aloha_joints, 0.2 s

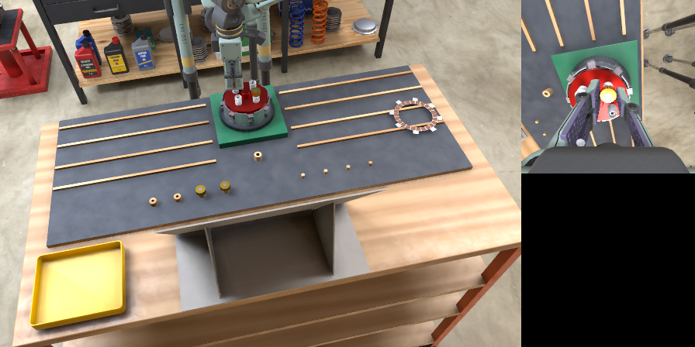R joints -74 116 58 131 50 94 -147, 511 -20 141, 0 0 -100, -99 16 0, 25. Torso joints 564. Base. Camera 1438 -110 926, -60 10 -79, 20 98 -3
[-1.296, 2.022, 1.008, 2.286, 0.867, 1.645, -2.559, 0.21, 0.564, 0.000, 0.000, 0.000]

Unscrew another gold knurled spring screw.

[-1.290, 2.026, 1.007, 2.281, 0.866, 1.652, -2.655, 0.32, 0.562, 0.000, 0.000, 0.000]
